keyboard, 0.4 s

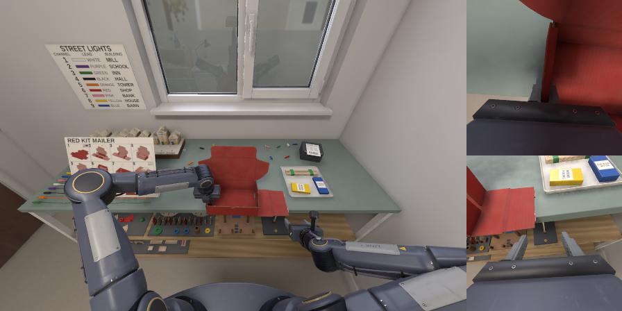R 273 662 332, 3 66 75, 100 0 -5, 70. L -114 656 437, 0 98 18, 100 0 -1, 9. Base. Head 0 40. Camera 1412, 0 64 76, 100 0 0

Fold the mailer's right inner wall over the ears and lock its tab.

R> d6 f20 w19 i1 L> x9
